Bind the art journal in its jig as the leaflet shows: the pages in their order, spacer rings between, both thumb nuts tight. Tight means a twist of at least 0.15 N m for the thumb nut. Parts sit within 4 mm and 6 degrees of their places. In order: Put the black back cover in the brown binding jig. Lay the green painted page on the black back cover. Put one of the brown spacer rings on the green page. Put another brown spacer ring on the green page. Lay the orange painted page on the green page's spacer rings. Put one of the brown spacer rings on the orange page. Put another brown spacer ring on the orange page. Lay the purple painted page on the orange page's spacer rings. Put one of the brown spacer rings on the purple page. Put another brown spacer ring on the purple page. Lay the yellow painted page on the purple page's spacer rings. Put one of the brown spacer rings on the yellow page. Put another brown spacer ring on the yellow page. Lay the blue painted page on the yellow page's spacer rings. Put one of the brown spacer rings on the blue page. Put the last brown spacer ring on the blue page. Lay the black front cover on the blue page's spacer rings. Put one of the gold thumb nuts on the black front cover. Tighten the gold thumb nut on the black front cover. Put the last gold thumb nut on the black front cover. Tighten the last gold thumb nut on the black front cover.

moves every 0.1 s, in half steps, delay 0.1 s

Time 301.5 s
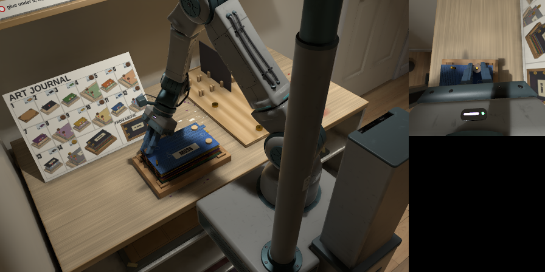C541 R444687459455580461435500576018e498564446

R498504502
R500504500
hold
hold
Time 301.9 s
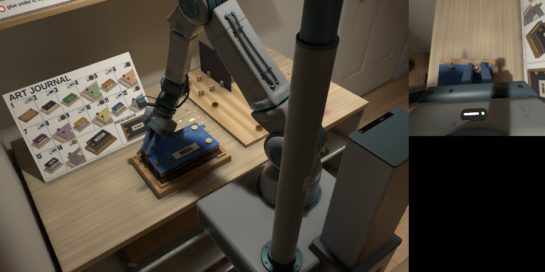C541 R444689459455580461435500576018e497565447

hold
R500500498500500500514
R500500498500500500512
hold
hold
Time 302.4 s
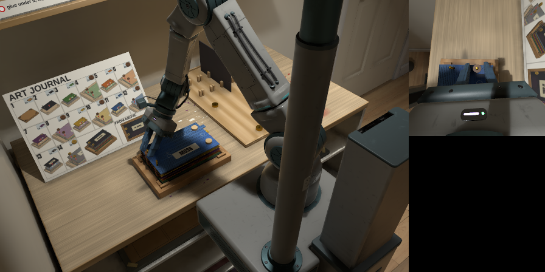C541 R444689459455580462435500576030e497565447

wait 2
R500492502
R502482502
R504464509500504500500
R509452521500506500500
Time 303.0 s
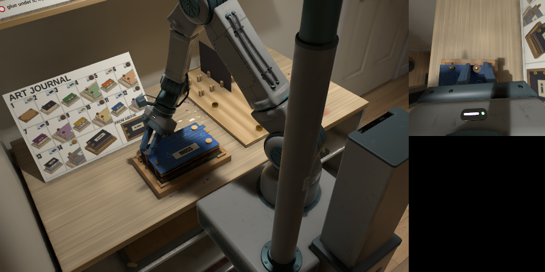C541 R444687459455580462435500576030e498564446

R518448543500514498500
R528454563498520498540
R539466583498526498540
R544476597497532497540
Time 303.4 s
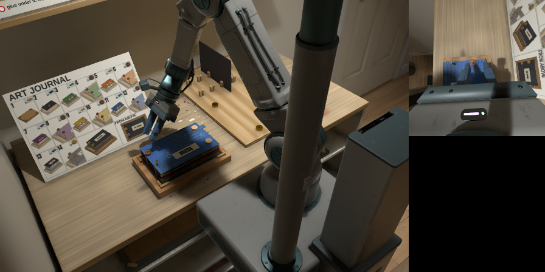C541 R447678465453581465441501581030e504559443

R545482603497534495529
R545482603497534495500
R548484604499534496500
R552484603499534496500
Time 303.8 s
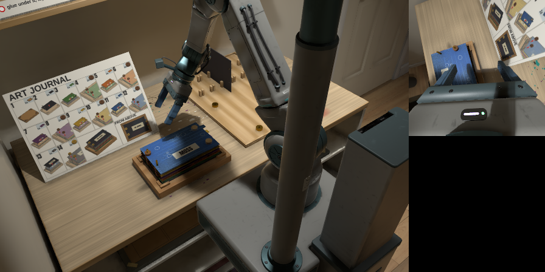C541 R456672486448581475462504592098e509559448

R551486601499534494500e503510522
R551486601499534494500
R549486602497534495500
R552486603497534495500
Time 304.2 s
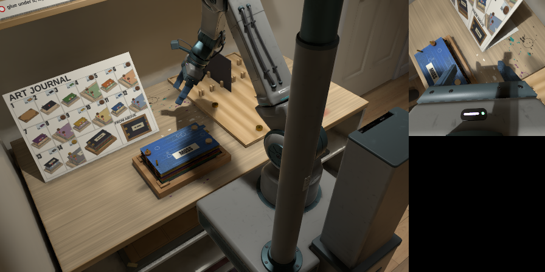C541 R468669510446583488489507599098e511561453

R554488603498532492500
R553488601498530492500
R553488601499526494500
R556488602499524496500
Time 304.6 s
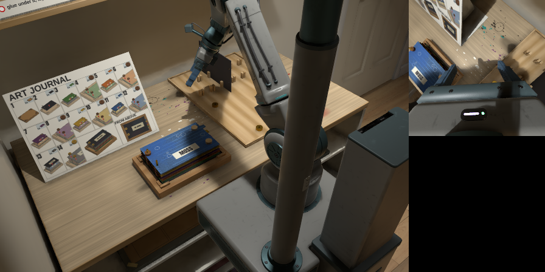C541 R479666532448586499513509599098e511565461

R555490600499524496500
R555490598499522496500
R553492599498520498500
R555492600498518498500e515556560
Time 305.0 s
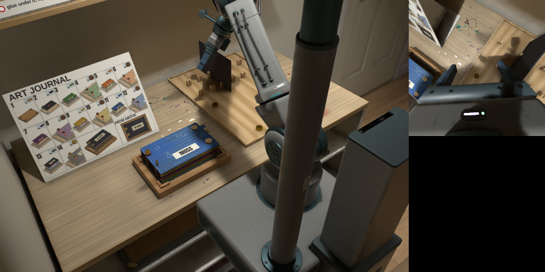C541 R491663553452587506530510595098e513573471

R555496600498516500500
R554500596498516500500
R555506598498518500500
R553514599500520500500
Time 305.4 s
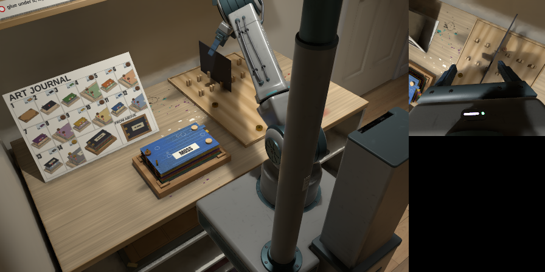C541 R501662572453588509540512591098e519587485

R544530597502524502500
R533544593504528501500
R517562584506532499500
R502576575510534498500
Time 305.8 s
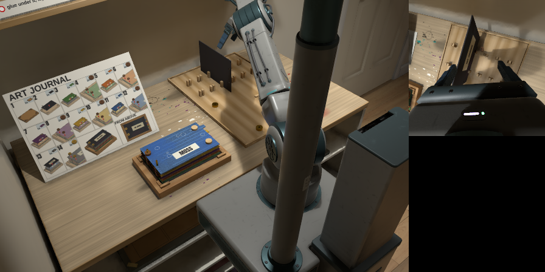C541 R512667592455588516554513583098e529606498

R485586563514534499500
R473588553516534498500
R468582540516530497500
R472570529514524497500
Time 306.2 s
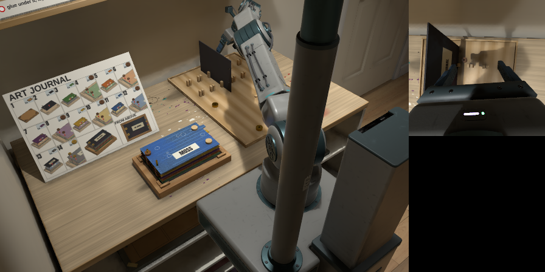C541 R511685608463586534574506567098e528621502

R479546517510516498500
R486526509506510499500
R493508506
R498504502502502500500
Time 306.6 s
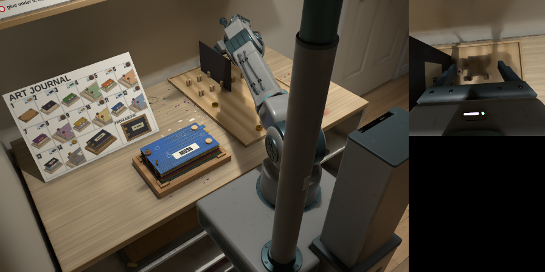C541 R506696613469584544582501557098e523626501

R500500500
hold
hold
hold
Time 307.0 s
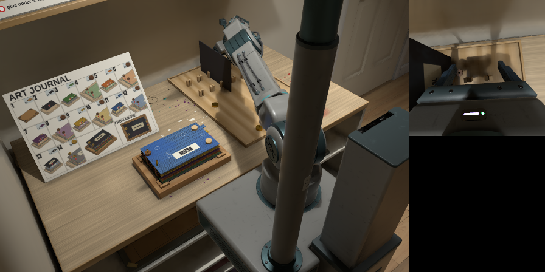C541 R506696613469584545583500556098e522626501

R498512500
R498524498
R498534498
R498532500
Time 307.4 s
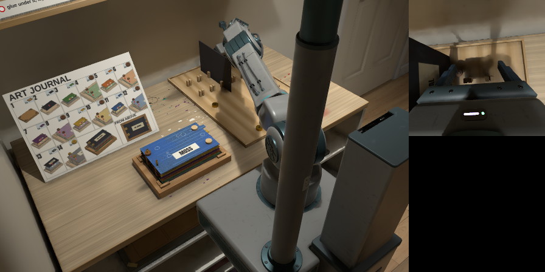C541 R506700613469584545583500556098e522628501

R498522500
R500512500
R500506500
hold
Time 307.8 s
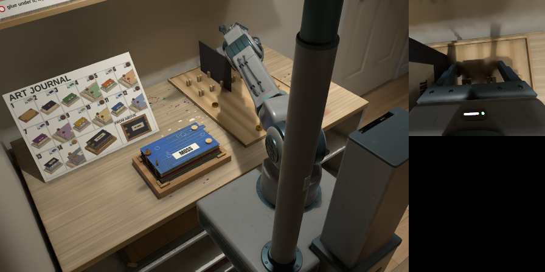C541 R505703613469584545583500556097e523631502

hold
R505506493e487492495
R511506483
R519506473
R523506466
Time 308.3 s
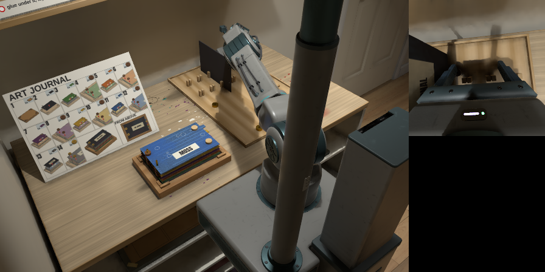C541 R506703612469584545583501556098e521628501

R526504461
R527504463
R531504473
R535504484
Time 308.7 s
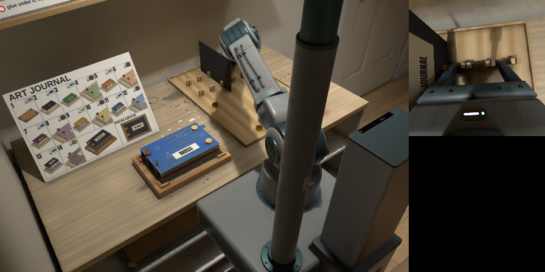C541 R511704604469584545583500556098e519617499

R539504501
R540504516
R538504524
R534504523
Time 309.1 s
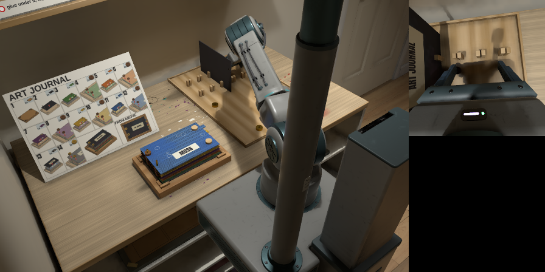C541 R519704604468584545583501556098e524616500

R527504521
R516504515
hold
hold
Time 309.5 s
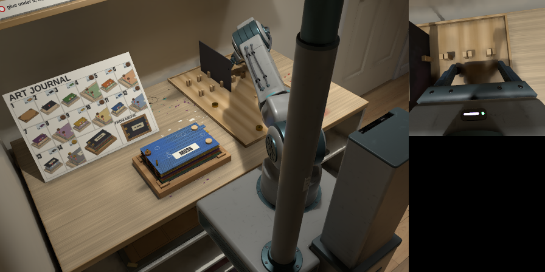C541 R524704607469584544583501556098e528620502

hold
R500498502
R500492500
R490482494500496498500
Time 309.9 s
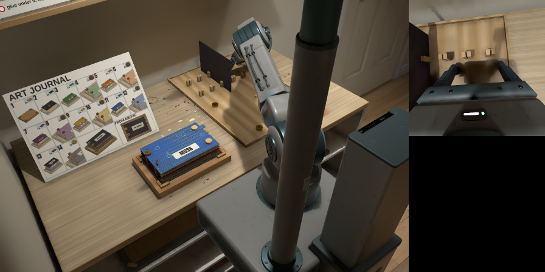C541 R524704607469584545583501556098e528620502

R476472485500492498460
R459474472497490497460
R451482464495488495460
R459490470495488495475
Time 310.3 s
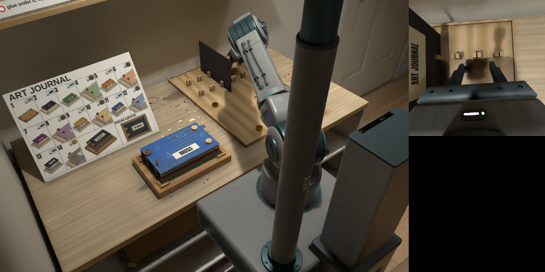C541 R519699603468585542579500561058e525615500

R475496481
R490502490498496498500
R495500497
Re493504497
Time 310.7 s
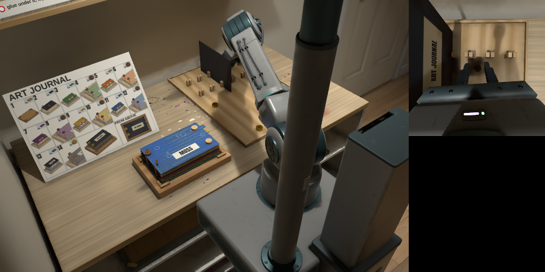C541 R514698599468587538576500565034e521612498

hold
hold
hold
R500506500
R500516500
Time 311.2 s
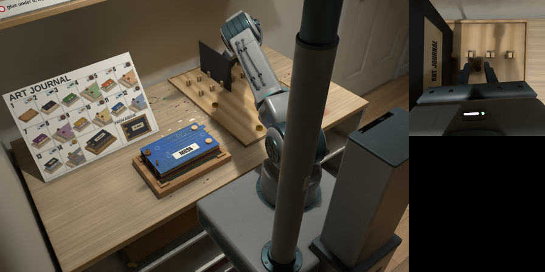C541 R514698600468587538576500565034e520612498

R502526500
R502532502
R500524500
R500516500
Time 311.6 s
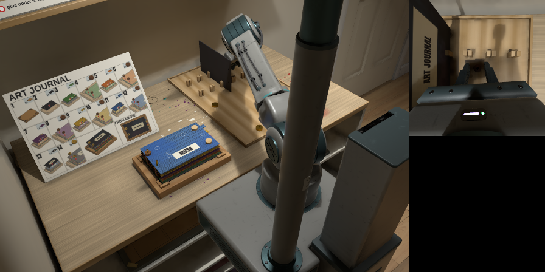C541 R514703600468587538576500565034e520615499

hold
hold
hold
R500500500500500500466
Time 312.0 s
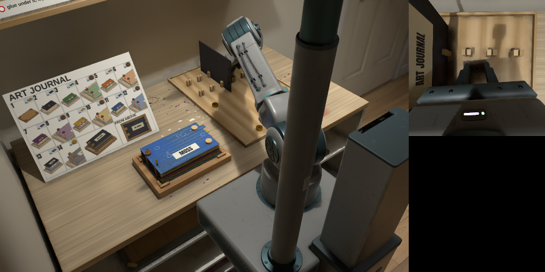C541 R514705600468587538576500565034e521616499

hold
hold
hold
hold
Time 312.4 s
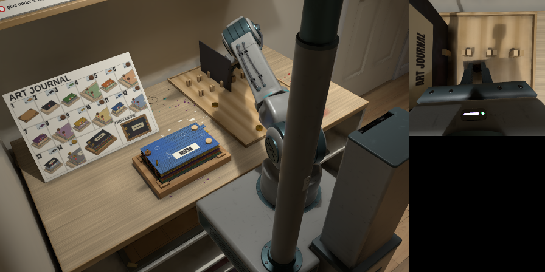C541 R514705600468587538576500565018e521616499

hold
R500494498
R500484498
R499464496
R500444490500498500500
R498422482500494502500
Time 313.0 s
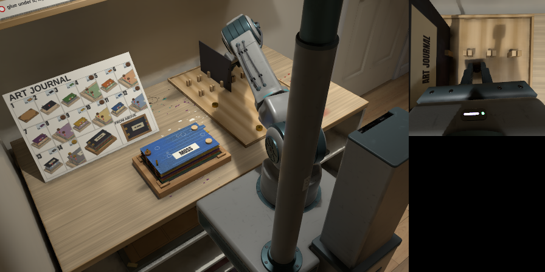C541 R514703599468587538576500565018e520614498

R496406472500492502500
R492400465498488500500
R490400457498486500500e491426461
R493402452498484500500e493428459
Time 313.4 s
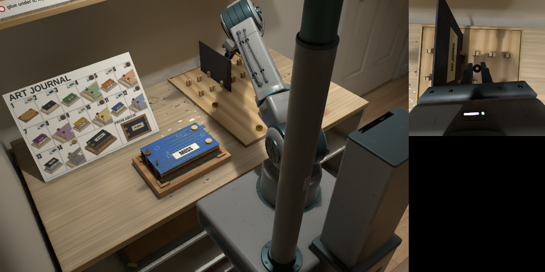C541 R513683594465586537572500569018e520599492

R492406444500482502500
R490416437500480502500
R485432425498476502500
R482454412498470502500
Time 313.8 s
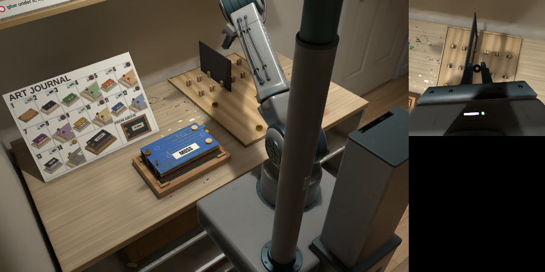C541 R511663582460586532563500578018e519583482

R480476400498468502500
R476496393498466502500
R473508389498464502500
R475518389498462502500
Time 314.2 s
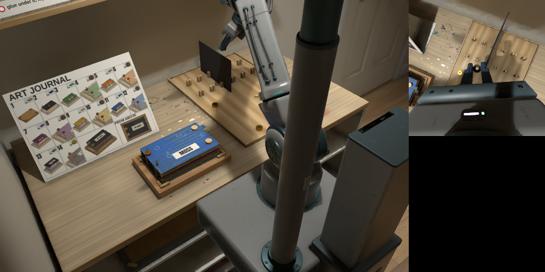C541 R507657562452585523545501590018e521569471

R473522387498462502500
R471522388498464502500
R469522390498464502500e500476463
R469522390499464504500e498480466
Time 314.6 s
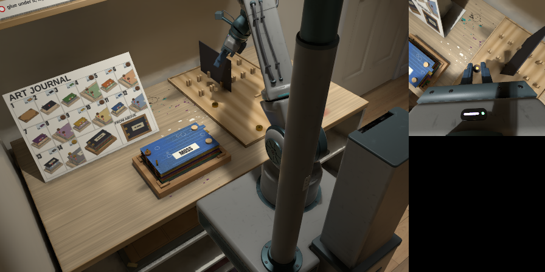C541 R501661539447584509520502598018e523562462

R467524390499464504500
R466522393498466502500
R464522393498466502500
R460522394498466502500
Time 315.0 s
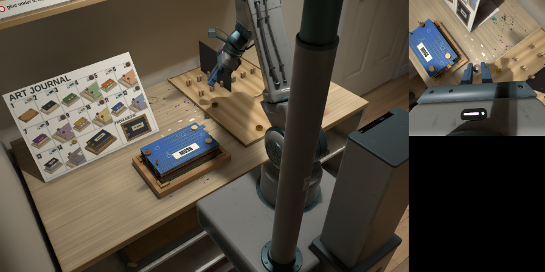C541 R494666516444583495494502600018e523557454

R458522397500466502500
R457520397500468502500
R455520397498468502500
R451520400498470502500
